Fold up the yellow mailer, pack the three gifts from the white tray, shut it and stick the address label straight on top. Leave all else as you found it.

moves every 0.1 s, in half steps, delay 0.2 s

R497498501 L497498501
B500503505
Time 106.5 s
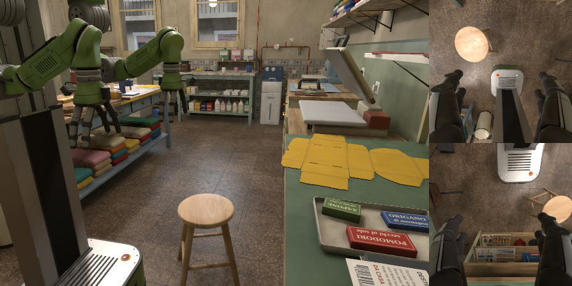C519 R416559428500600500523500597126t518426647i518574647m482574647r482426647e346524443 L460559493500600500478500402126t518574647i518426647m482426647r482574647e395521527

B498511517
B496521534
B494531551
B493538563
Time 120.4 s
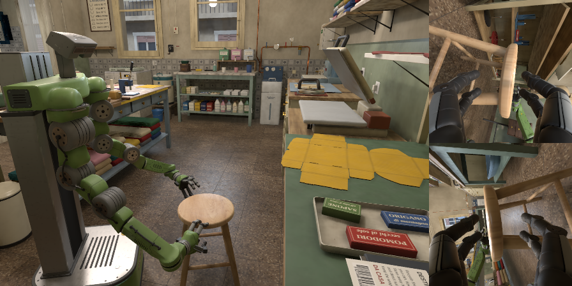C519 R482699504542524587489597478073t518456647i518544647m482544647r482456647e397639471 L468699596567525430517403482072t518544647i518456647m482456647r482544647e377638600

R523500563t500510500i500491500m500491500r500509500 L543500449t500490500i500510500m500510500r500490500
R529500582t500512500i500489500m500489500r500511500 L555500436498500499500t500488500i500512500m500512500r500488500
R530500578t500512500i500488500m500488500r500512500 L553498439t500488500i500512500m500512500r500488500
R522500560t500512500i500488500m500488500r500512500 L542498451t500488500i500512500m500512500r500488500
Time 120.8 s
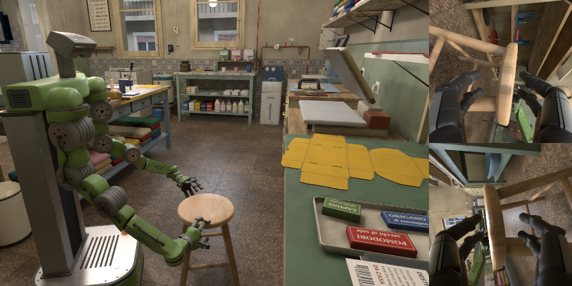C519 R486699512542524587489597478061t518462647i518539647m482539647r482461647e398639473 L473699589567525430517403482060t518538647i518462647m482462647r482538647e379638598

R517498540t500513500i500487500m500487500r500513500 L528498468t500487500i500512500m500512500r500488500
R508498520t500513499i500487499m500487499r500513499 L513500484t500487500i500512500m500512500r500488500
Rt500499499i500487499m500487499r500506499 L503500495t500500499i500513500m500513500r500487500
R499504502t500506498i500493498m500493498r500508498 Lt500497498i500503499m500503499r500498499
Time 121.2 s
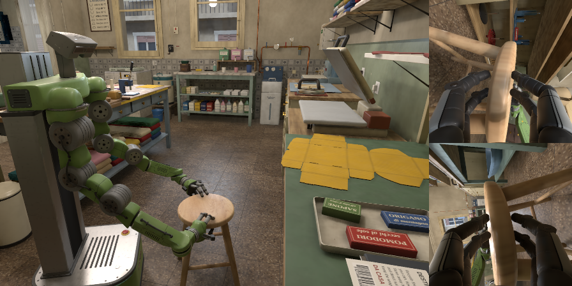C519 R490698524542524587490597479030t518477647i518522647m482522647r482476647e402639477 L481698581568523430516403483030t518523648i518477647m482477647r482523647e384638595

Rt500517493i500479491m500479491r500523491 Lt500486494i500516493m500516493r500484493
Rt500529488i500469483m500468483r500538481 Lt500474490i500528486m500528486r500468485
Rt500531486i500465480m500465480r500542478 Lt500468486i500537479m500537479r500459478
Rm500465480r500540479 Lt500470486
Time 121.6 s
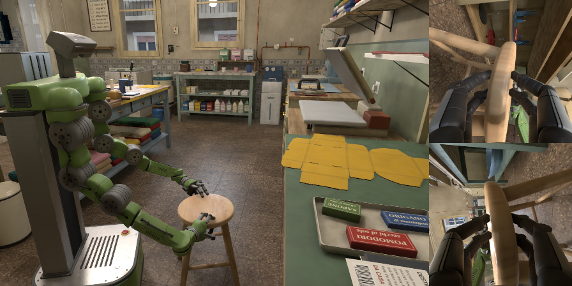C519 R491699524542524587490597479026t518477646i518519646m482519646r482477646e402639477 L481698580568523430516403483026t518522646i518480646m482480646r482522646e384638595

Lm500537479r500462479
Rt500529487 L498504499502500501500
Lr500462480
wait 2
R498494499 L498494499
R498486499 L498486499
R498478499 L498478499
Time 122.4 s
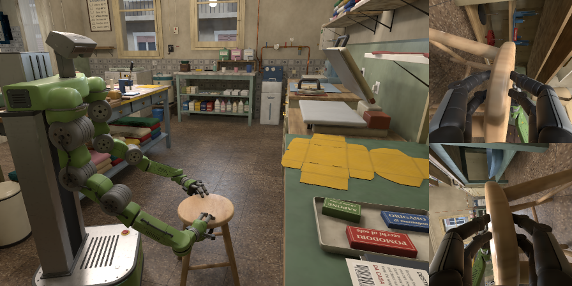C519 R491698524543523587490597479025t518478646i518519646m482519646r482478646e402639478 L481698580568523430516403483026t518521646i518480646m482480646r482521646e383638595

R497472498i500462479m500462479r500537481 L497472501
R498466499t500525488r500535482 L497466501t500475488i500540478r500466481
R501462498 L502462501
Rr500534481 L502470501t500477489m500542478r500468482
